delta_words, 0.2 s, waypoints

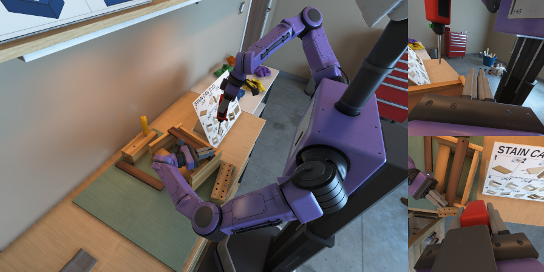R 127 540 743, -26 97 5, 20 0 98, 46. L 90 684 608, 92 -1 39, 39 1 -92, 6. Base. Camera 874, 6 70 71, 100 -9 0

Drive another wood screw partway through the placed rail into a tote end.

R up 1 close 10 L right 1 down 9 tipaway 0 close 6 B500500500
